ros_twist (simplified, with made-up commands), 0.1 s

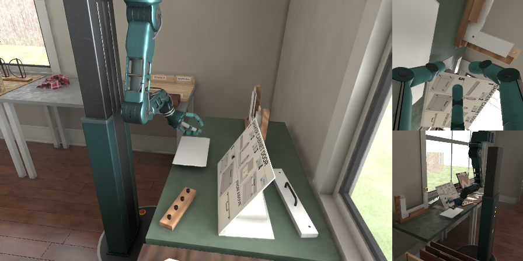R 273 134 132, 91 0 -42, 41 -22 89, 41, tips 0 -30 152, 24 14 153, -24 14 153. Base. Camera 369 -972 712, -8 88 -47, 99 11 2

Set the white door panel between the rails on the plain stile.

twist: {linear: {x: -0.182, y: -0.058, z: -0.023}, angular: {x: -0.29, y: 0.34, z: 0.16}}
gripper: {position: 0.035}
thumb: {thumb_x: 0.000, thumb_y: -0.053, thumb_z: 0.020}
index: {index_x: 0.110, index_y: 0.060, index_z: 0.030}
middle: {middle_x: -0.110, middle_y: 0.060, middle_z: 0.040}
cmd_vel: {linear: {x: 0.000, y: 0.000}, angular: {z: 0.00}}
